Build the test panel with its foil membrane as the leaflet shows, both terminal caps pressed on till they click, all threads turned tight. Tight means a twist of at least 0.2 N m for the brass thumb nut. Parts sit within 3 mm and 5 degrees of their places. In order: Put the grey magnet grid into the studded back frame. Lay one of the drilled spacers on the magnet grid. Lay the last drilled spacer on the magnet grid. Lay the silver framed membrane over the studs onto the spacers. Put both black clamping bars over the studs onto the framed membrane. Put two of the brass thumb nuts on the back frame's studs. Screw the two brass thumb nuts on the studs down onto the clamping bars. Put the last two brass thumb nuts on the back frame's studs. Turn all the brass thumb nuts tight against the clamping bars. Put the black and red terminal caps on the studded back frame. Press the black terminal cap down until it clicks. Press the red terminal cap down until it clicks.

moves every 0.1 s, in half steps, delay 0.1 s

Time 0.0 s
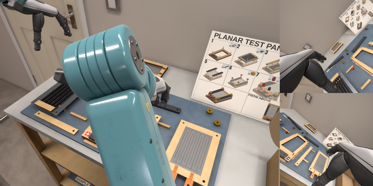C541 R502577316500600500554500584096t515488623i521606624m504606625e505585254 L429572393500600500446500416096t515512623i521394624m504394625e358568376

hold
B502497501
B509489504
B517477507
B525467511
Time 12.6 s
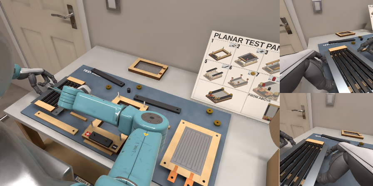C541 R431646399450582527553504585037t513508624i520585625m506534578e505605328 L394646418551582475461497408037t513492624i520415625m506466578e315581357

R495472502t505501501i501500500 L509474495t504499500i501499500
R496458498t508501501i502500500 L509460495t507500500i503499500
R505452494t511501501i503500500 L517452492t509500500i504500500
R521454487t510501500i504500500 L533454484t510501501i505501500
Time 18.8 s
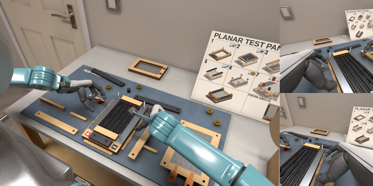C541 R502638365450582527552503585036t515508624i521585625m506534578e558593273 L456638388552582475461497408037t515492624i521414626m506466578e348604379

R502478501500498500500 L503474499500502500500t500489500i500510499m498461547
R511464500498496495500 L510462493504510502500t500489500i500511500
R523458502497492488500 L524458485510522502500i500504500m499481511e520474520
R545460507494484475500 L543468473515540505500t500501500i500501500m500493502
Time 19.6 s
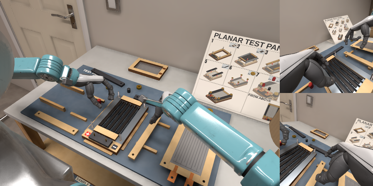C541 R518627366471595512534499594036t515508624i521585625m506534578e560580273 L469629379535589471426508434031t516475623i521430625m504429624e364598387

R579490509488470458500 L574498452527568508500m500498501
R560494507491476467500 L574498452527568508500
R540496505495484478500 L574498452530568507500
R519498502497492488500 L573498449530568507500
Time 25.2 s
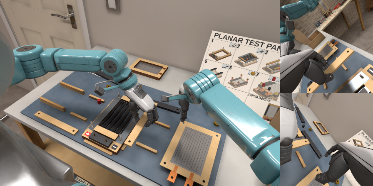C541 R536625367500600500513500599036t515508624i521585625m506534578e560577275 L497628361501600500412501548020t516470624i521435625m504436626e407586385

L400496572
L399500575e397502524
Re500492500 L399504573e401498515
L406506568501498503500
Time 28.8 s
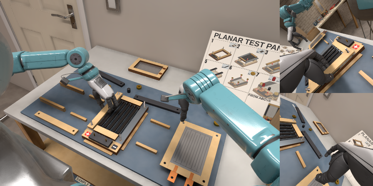C541 R536625367500600500513500599036t515508624i521585625m506534578e560576275 L465641384502600501413501550020t516471624i521436625m504437625e374595389

Lt501483495
hold
Rt500504500i500494500m499524539 Lt500491498i500503499m500502500
Rt500510500i500489500m499539547 Lt501500500i500501500m500501500
Rt500511500i500489500m499538536 Lt500501500i500499500m500499500
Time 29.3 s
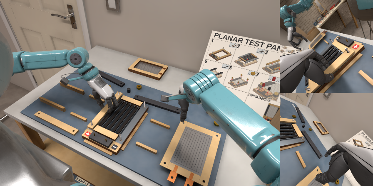C541 R536625367500600500513500599036t515509624i521584625m505536589e560576275 L465641384502600501413502550020t516471624i521436625m504436625e374595389

Ri500495500 Lt500501500i500498500m500498500
Rt500502500i500498500 Lt500501499i500496500m500497500
Rt500498500 Lt500502500i500495501m500496501
Rt500501500 Lt500504500i500493501m500493501
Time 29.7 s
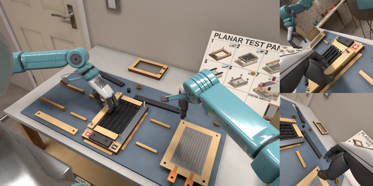C541 R536625367500600500513500599039t515519624i521574625m504573625e560576275 L465641384502600501413501550023t516474624i521436624m504436624e374595389

Lt500503500i500493501m500493501
Li500492501m500492501
Li500492501m500493502
R493502501 L502502496i500491501m500493502
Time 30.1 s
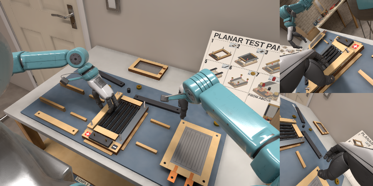C541 R536625367500600500513500599039t515520625i521574625m504573625e560576275 L465641385502600501413501550029t516477624i521434624m504433623e374595389

R476502500500502500500 L502492496
R447502501500506500500 L503476499i500492501m500494502
R419502501500508500500 L501456503i500496501
R394504501500508500500 L494444513500498500500i500503500m500501500e495468506
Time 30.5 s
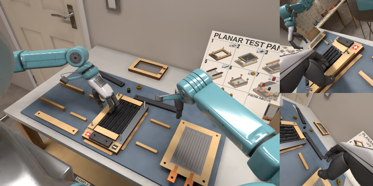C541 R528625368500600500516500599039t515520625i521574625m504573625e559576280 L465638384501600501413501550036t516477624i521425625m504426626e375593389

R382504500500510500500 L482446529500494500500i500505500m500503499e486468507
R377504500500512500500e466496586 L472458553500488500500e479474504
R375504501500512500500e456496594 L464472576499482502500m500502500
R375504501500510500500e443498599 L456480588499480502500
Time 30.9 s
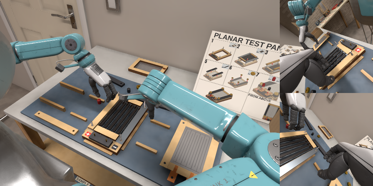C541 R504626368500600500523500597039t515520625i521574625m504573625e552576297 L461628392501600501411501545033t516477624i521430625m504429625e370587390

R375506501499510502500e431502601 L456486588499480502500
R377504502499510502500e419502598 L462490575500482500500t499500500i500499500
R377504500500512500500e407504594 L475494552500486500500
R377504500500512500500e397506588 L485496528
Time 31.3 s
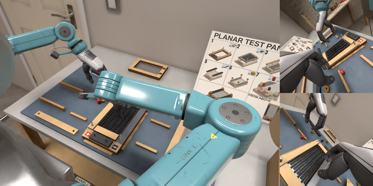C541 R478627368500600500530500595039t515520625i521574625m504573625e536577317 L453625409501600500405501532033t515477624i521429625m504429625e366586390

R376506499500510500500e386506578 L495498511
R377504502500510500500e383506566
R377504500500510500500e377508555 L500500500
R377504500499510502500e376508543
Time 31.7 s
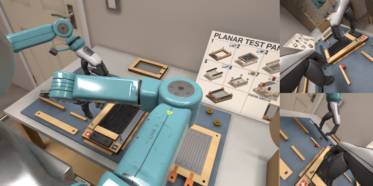C541 R452628368501600500538500592039t515520625i521574625m504573625e511578332 L451625411500600500405500530033t515477624i521429625m504429625e367585390

R379504501501510503500e377508530
R393510500502508501500e389508518
R416516497500506500500
R445524500500504500500
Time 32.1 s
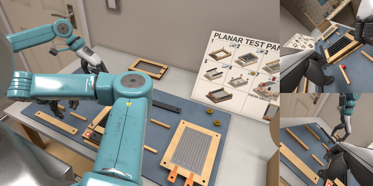C541 R429629368500600500544500590039t515520625i521574625m504573625e488580336 L451625411500600500405500530033t515477624i521429625m504429625e366585390

R476530500
R493530501
R500524500
R500516500
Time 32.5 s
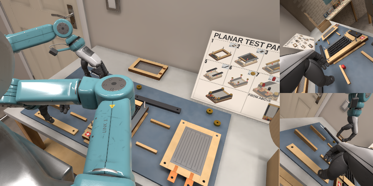C541 R424635368500600500545500589039t515520625i521574625m504573625e484583336 L451625411500600500405500530033t515477624i521429625m504429625e366585390

R500508500
hold
hold
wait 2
R502514501e501518498
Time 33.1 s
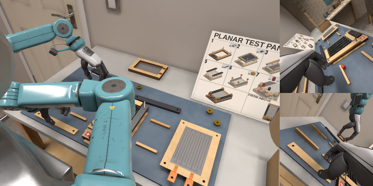C541 R423637368500600500545500589039t515520625i521574625m504573625e484584336 L451625411500600500405500530033t515477624i521429625m504429625e366585390

R502528501e500538496
R502540501500502500500e501550492
R500546500e498552490
R498538499e500544491
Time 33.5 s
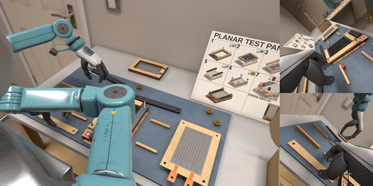C541 R424641368500600500546500589039t515520625i521574625m504573625e484590335 L451625411500600500405500530033t515477624i521429625m504429625e366585390

R500524500e501530494
R500510500e502514496
hold
hold
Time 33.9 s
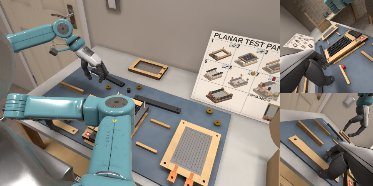C541 R424647368500600500546500589039t515520625i521574625m504573625e484597334 L451625411500600500405500530033t515477624i521429625m504429625e366585390

hold
Rt500506500i500494500m500495500
Rt500512500i500489500m500489500
Rt500512500i500488500m500488500
Rt501504499i500497499m500499499
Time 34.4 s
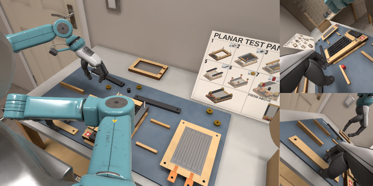C541 R424647368500600500546500589025t515526625i521567626m504566625e484596334 L451625411500600500405500530033t515477624i521429625m504429625e366585390

Rt501511497i500495498m500498499
Rt502517495i500491497m500496498
Rt502517495m500494498
Ri499490497
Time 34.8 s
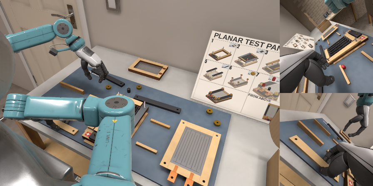C541 R424647368500600500546500589020t515529624i521564625m504565625e484597334 L451625411500600500405500530033t515477624i521429625m504429625e366585390

Rm500494498
hold
hold
hold
